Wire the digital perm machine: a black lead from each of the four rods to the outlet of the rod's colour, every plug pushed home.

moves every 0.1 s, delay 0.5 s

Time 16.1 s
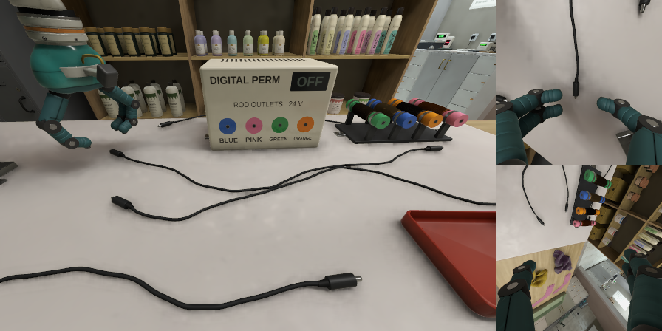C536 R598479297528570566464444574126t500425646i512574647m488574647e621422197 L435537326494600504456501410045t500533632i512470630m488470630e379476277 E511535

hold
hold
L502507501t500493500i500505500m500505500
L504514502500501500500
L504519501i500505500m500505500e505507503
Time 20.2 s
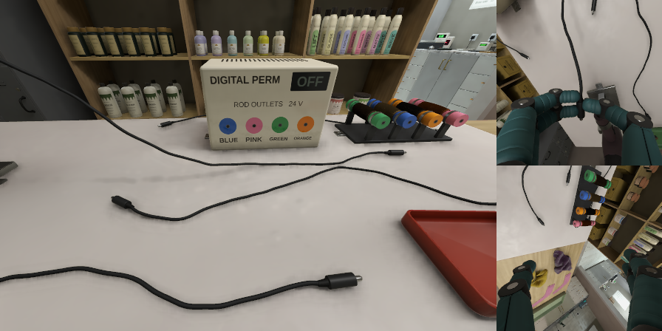C536 R598479297528570566464444574126t500425646i512574647m488574647e621422197 L419497306493596526463522410003t500512629i512493629m488492631e364443247 E511535

L498495497
L499498499500499500500
hold
L500500501
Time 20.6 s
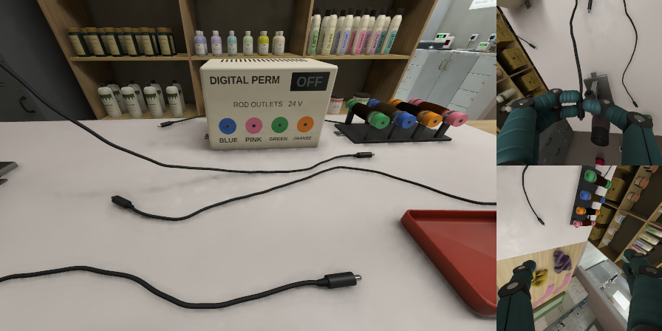C536 R598479297528570566464444574126t500425646i512574647m488574647e621422197 L414483298492594532466528410003t500512629i512493629m488492631e366430228 E511535

hold
hold
L504502502500501500500
L509504506500503500500
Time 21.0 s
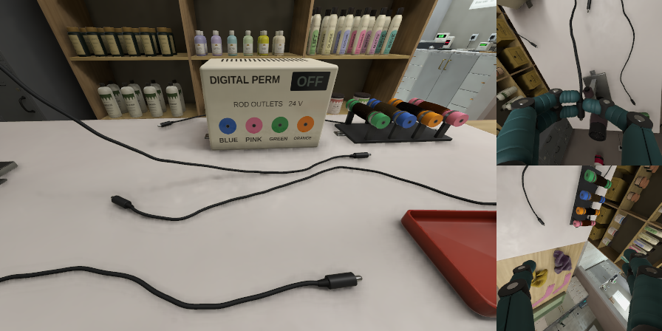C536 R598479297528570566464444574126t500425646i512574647m488574647e621422197 L414480296491594533466528410003t500512629i512493629m488492631e366428224 E511535

L517509511499506500500
L524513516499508500500
L533517520500511500500
L541520522501514500500
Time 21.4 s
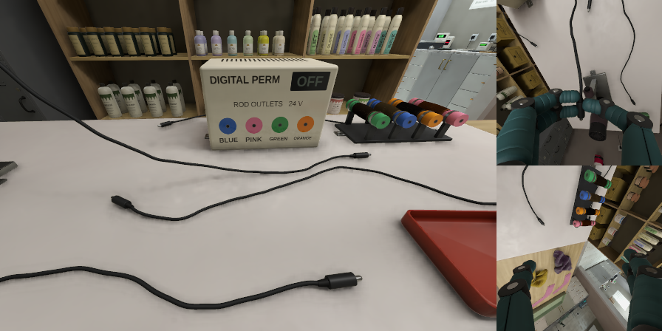C536 R598479297528570566464444574126t500425646i512574647m488574647e621422197 L414481297491594533466528410003t500512629i512493629m488492631e366428224 E511535

L546522521503515500500
L546522520505515500500e518536553
L547523517506515500500e522531546
L547523515507515499500e524528539
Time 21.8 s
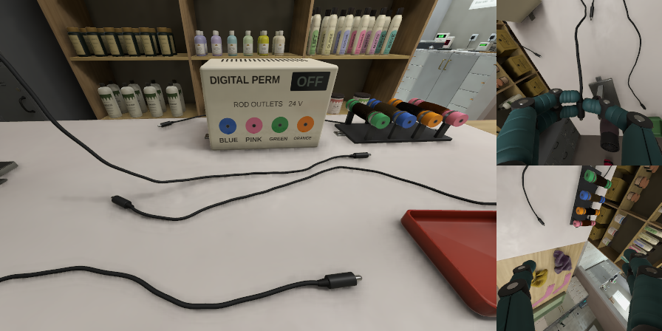C536 R598479297528570566464444574126t500425646i512574647m488574647e621422197 L422485302494594533457527414003t500512629i512493629m488492631e365434236 E511535

L548523513508515499500
L548523511509515499500
L549523509507515499500
L549523507504515499500
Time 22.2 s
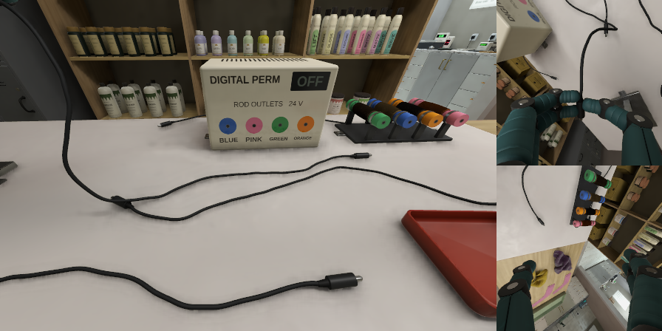C536 R598479297528570566464444574126t500425646i512574647m488574647e621422197 L442494311502593538439531427003t500512629i512493629m488492631e369452263 E511535

L549523505502515500500
L549522503501515501500
L550522502499515502500
L550522500498514503500
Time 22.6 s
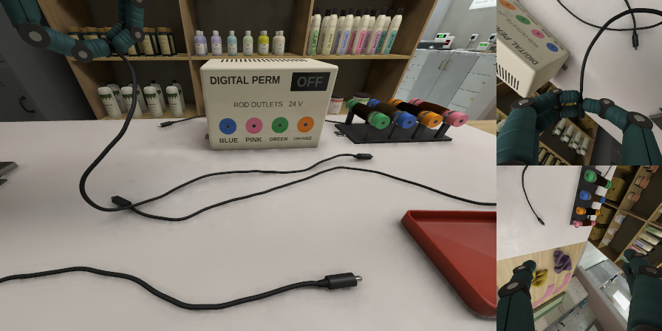C536 R598479297528570566464444574126t500425646i512574647m488574647e621422197 L463504316512588547426539446003t500512629i512493629m488492631e381465279 E511535

L551522497496514505500
L551521496494514507500
L552522494492514509500
L551522493491514510500
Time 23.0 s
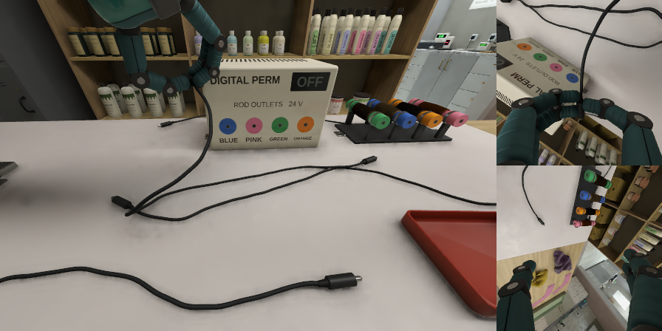C536 R598479297528570566464444574126t500425646i512574647m488574647e621422197 L482513318521587546416540462003t500512629i512493629m488492631e396476290 E511535

L547520494490514512500
L539517497490513513500
L529514503491510512500
L519512509492507510500
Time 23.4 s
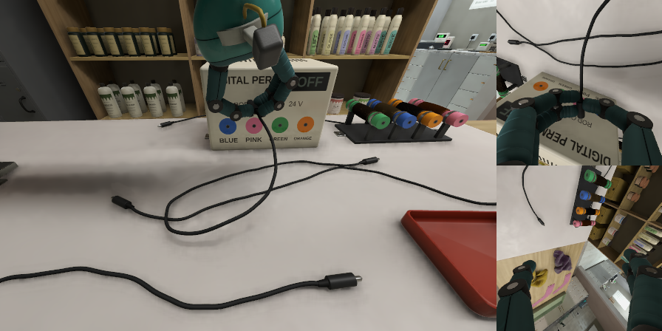C536 R598479297528570566464444574126t500425646i512574647m488574647e621422197 L507524317522592533406529481003t500512629i512493629m488492631e417482298 E511535

L508509513495505507500
L502505514497503505500
L499503511
L499502507
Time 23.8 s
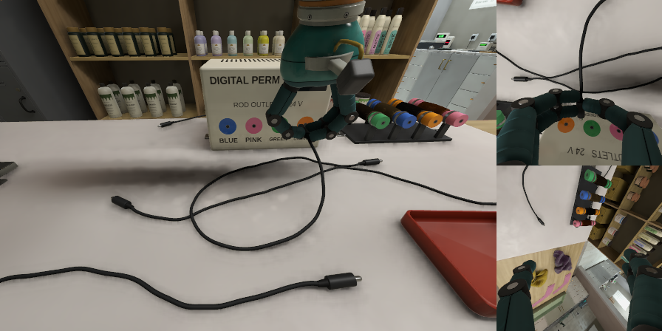C536 R598479297528570566464444574126t500425646i512574647m488574647e621422197 L526532314509598516400510498003t500512629i512493629m488492631e443482301 E511535

hold
L500501501
hold
hold
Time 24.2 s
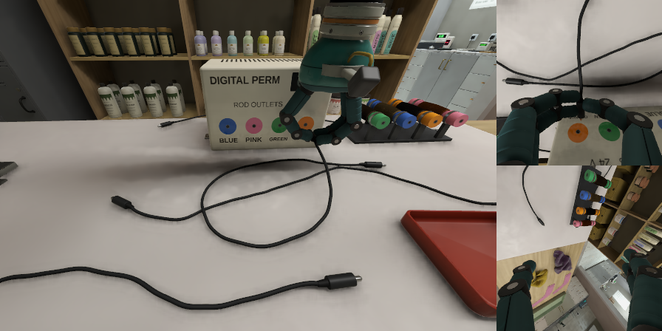C536 R598479297528570566464444574126t500425646i512574647m488574647e621422197 L529535319500600509400499504003t500512629i512493629m488492631e455481299 E511535

hold
hold
hold
hold
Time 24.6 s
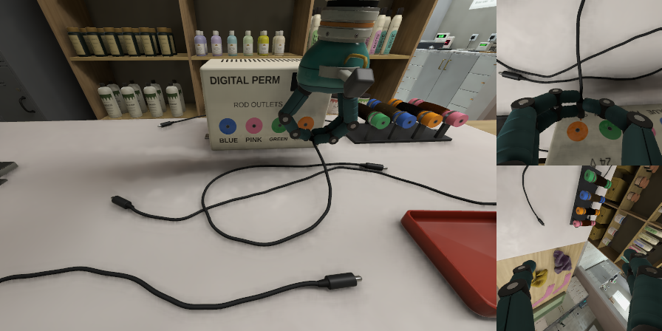C536 R598479297528570566464444574126t500425646i512574647m488574647e621422197 L529536320500600509400500504003t500512629i512493629m488492631e455481299 E511535

L501499503
L502499506499499500500
L503498507
L503498507
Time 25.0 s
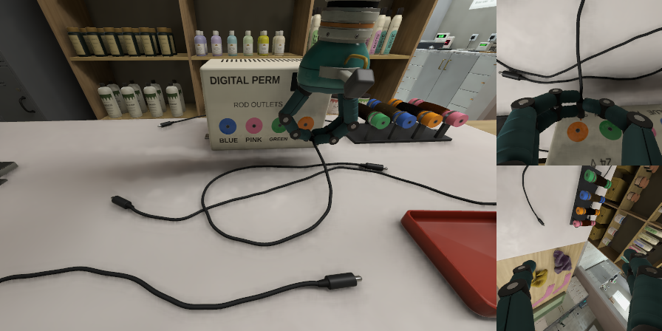C536 R598479297528570566464444574126t500425646i512574647m488574647e621422197 L529536320500600509400500504003t500512629i512493629m488492631e455481299 E511535

L502499507
L501500506
L501500506
L500499506500499500500
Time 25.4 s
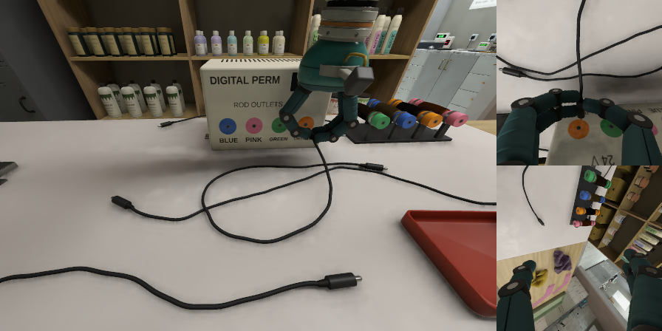C536 R598479297528570566464444574126t500425646i512574647m488574647e621422197 L530536322500600508400500503003t500512629i512493629m488492631e456480299 E511535

L500499506
L499500506500500500500
L499500509
L499500512
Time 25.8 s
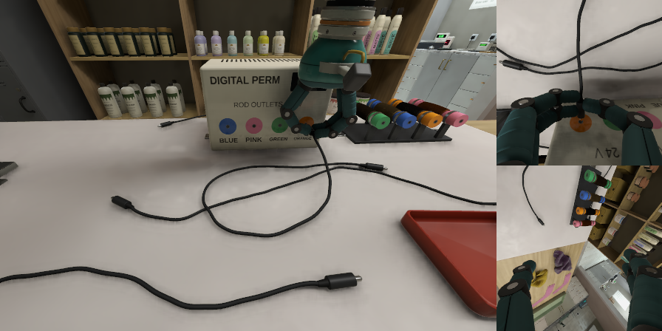C536 R598479297528570566464444574126t500425646i512574647m488574647e621422197 L530535325500600508400500503003t500512629i512493629m488492631e458480299 E511535

L499499512
L498499511
L499499509
hold
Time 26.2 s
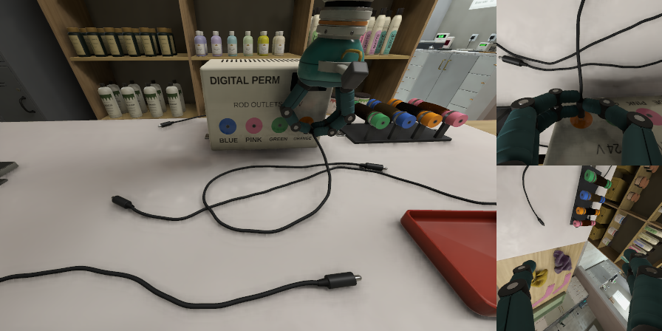C536 R598479297528570566464444574126t500425646i512574647m488574647e621422197 L531535327500600507400500503003t500513629i512493629m488492631e459479299 E511535

L499499509
hold
hold
L499499506
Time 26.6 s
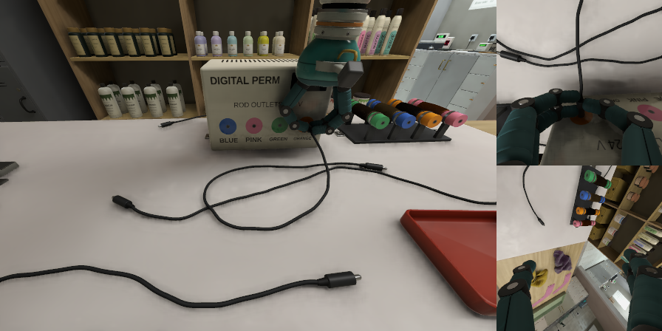C536 R598479297528569566464444574126t500425646i512574647m488574647e621422197 L531535328500600507400500503003t500513629i512493629m488493631e460479299 E511535

L499499502
L500499500
L500499498
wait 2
Lt500485490i500511494
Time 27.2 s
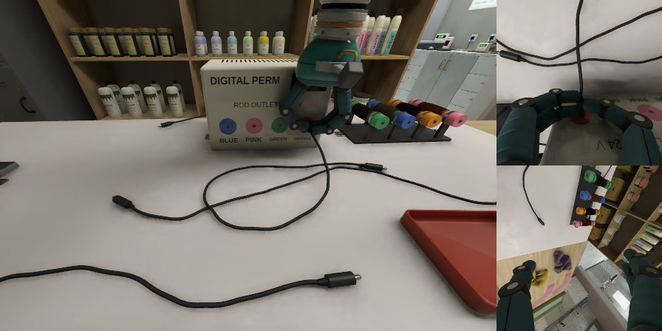C536 R598479297528569566464444574126t500425646i512574647m488574647e621422197 L531535328500600507400500503003t500513629i512493629m488493631e460479299 E511535

Lt500492495i500503497m500506495
Lt500506499i500488501m500489499
Lt500517500i500479501m500480499
Lt500520501i500481501m500481500
Lt500515502i500485500m500485500
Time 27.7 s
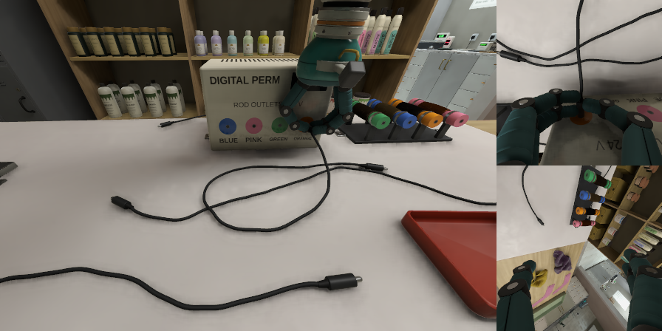C536 R598479297528570566464444574126t500425646i512574647m488574647e621422197 L530535328500600508400500503003t500513629i512493629m488492631e459479298 E511535

Lt500507501i500492500m500492500
Lt500502501
hold
Lt500499499
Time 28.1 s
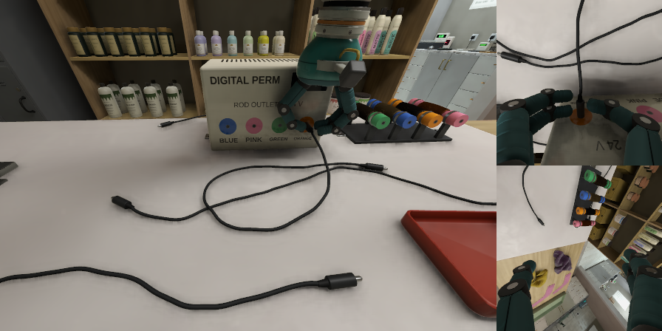C536 R598479297528570566464444574126t500425646i512574647m488574647e621422197 L530535327500600508400500503017t500518629i512484630m488484630e459479299 E511535

L500500499
L500498498
L500495496e498494502
L499490493500500499500
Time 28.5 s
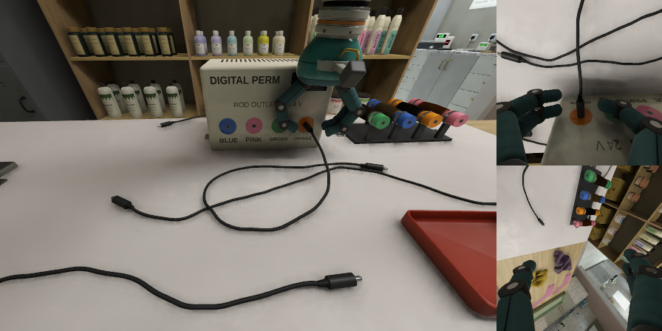C536 R598479297528570566464444574126t500425646i512574647m488574647e621422197 L530535327500600508400500503047t500533630i512469630m488469630e459479299 E511535

L497487490501499498500
L489486488502495496500
L479487488503492494500
L467490489504488493500
L457494489504484492500
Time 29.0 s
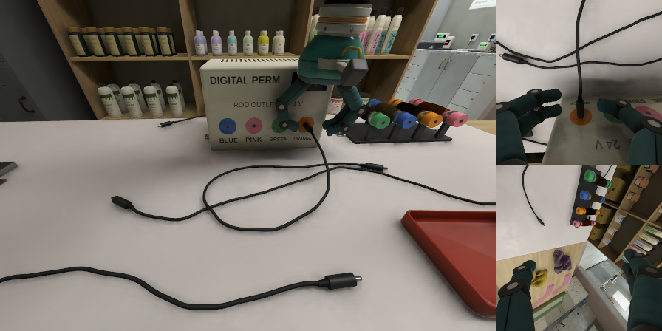C536 R598479297528570566464444574126t500425646i512574647m488574647e621422197 L530535327500600508400500503046t500532629i512469630m488469630e459478299 E511535

L449497487503481492500
L446499485501479493500
L445501482500478495500
L447502481499478497500
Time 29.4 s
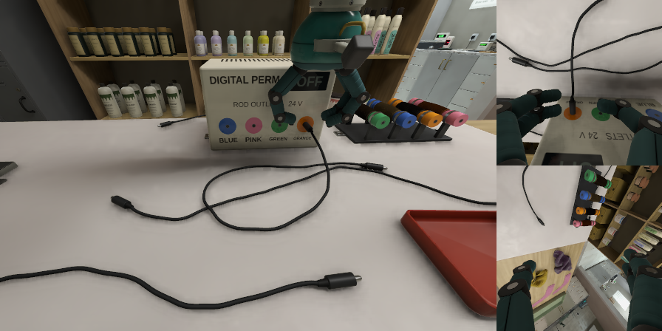C536 R598479297528570566464444574126t500425646i512574647m488574647e621422197 L526528322505599511400505496046t500532629i512469630m488469630e449477301 E511535

L448504478498477498500
L449506476498477498500
L450509475497478499500e456498478
L452510474495478501500e461496477
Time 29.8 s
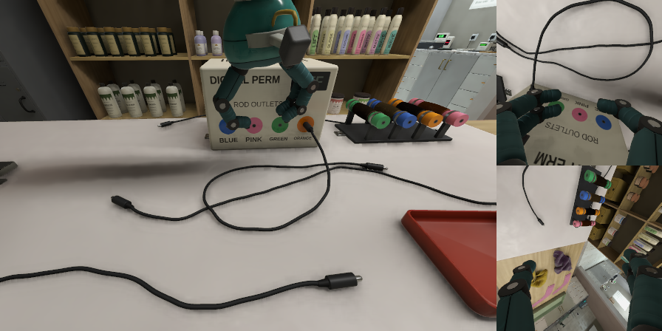C536 R598479297528570566464444574126t500425646i512574647m488574647e621422197 L505526317512598518406517470046t500532629i512469630m488469630e423481300 E511535

L458512475491478504500e473498482
L466512478489479506500
L476514484490483506500
L484512490493488505500
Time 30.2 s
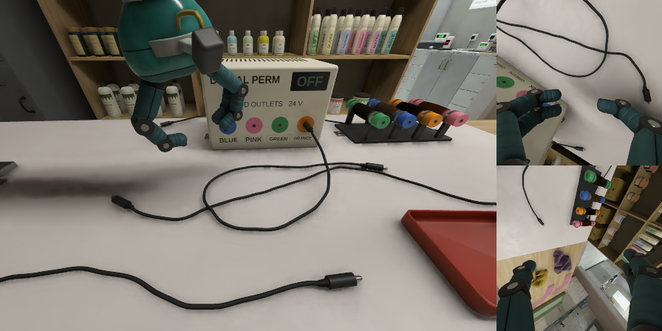C536 R598479297528570566464444574126t500425646i512574647m488574647e621422197 L482528308510597520422521440046t500532629i512469630m488469630e402483292 E511535

L492512494496492504500
L497510497498495502500
L500506500
L500504501
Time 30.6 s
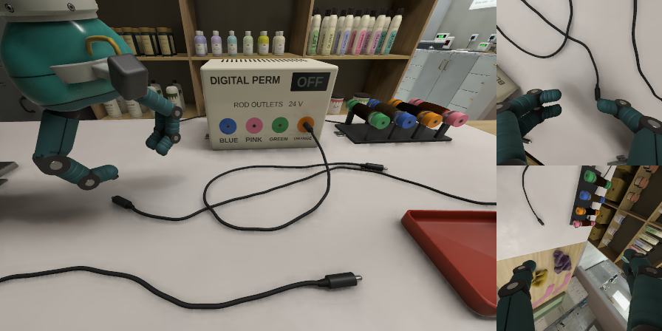C536 R598479297528570566464444574126t500425646i512574647m488574647e621422197 L463533297501599511445509417046t500532629i512469630m488469630e389482284 E511535

hold
hold
hold
L500506499t500493500i500505500m500505500
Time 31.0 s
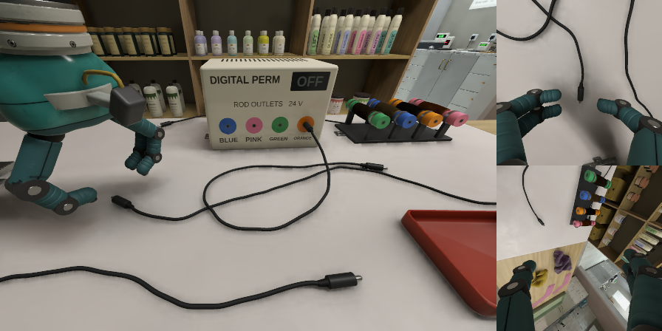C536 R598479297528570566464444574126t500425646i512574647m488574647e621422197 L459538294494600504456501410046t500532629i512469630m488469630e388484283 E511535

L499512498
L499516498500501501500i500505500
L500516499t500497500i500505500m500505500
L500513499t500498500i500505500
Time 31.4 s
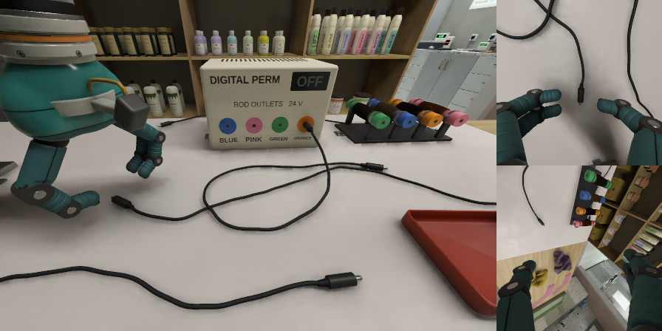C536 R598479297528570566464444574126t500425646i512574647m488574647e621422197 L459539294494600503457500410046t500532629i512469630m488469630e388485283 E511535

L500510499t500498500i500505500m500504500
L500506500t500498500i500505500m500504500
Lt500497500i500505501m500504501
Lt500497500i500504501m500504501
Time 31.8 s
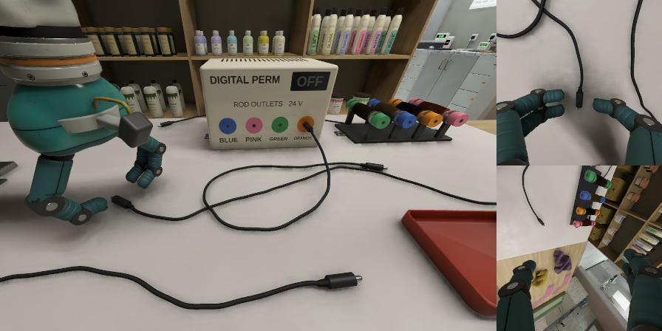C536 R598479297528570566464444574126t500425646i512574647m488574647e621422197 L458544293494600503457500410035t500526629i512473630m488473630e388487282 E511535

Lt500496500i500504501m500505500
Li500505501m500505500
Lt500496500m500505500
Lt500496500i500505501m500505500
